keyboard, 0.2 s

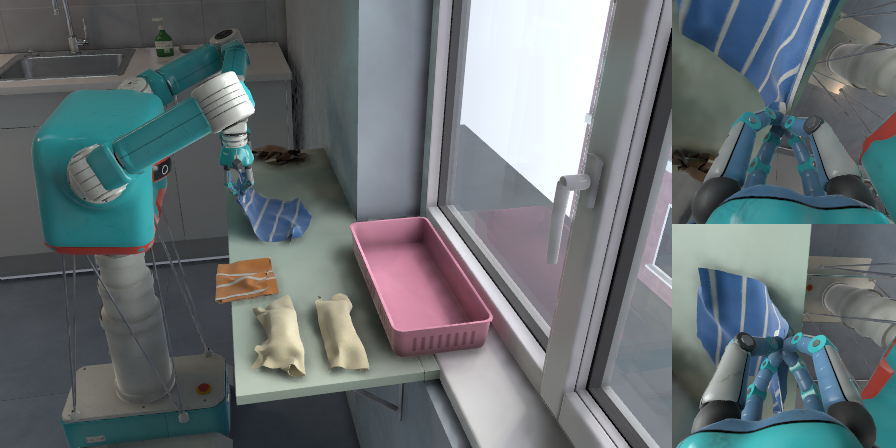R -248 649 1405, 0 100 -1, -82 1 57, 0, tips 0 -9 120, 7 0 119, 0 4 118, -6 0 119. L -280 650 1588, -1 100 0, -26 0 -96, 0, tips 0 3 121, 9 0 122, 0 -5 123, -6 0 124. Base. Camera 768, 0 47 88, 100 1 0

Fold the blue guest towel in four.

R> a4 f2 s1 x1 L> a5 f2 s1
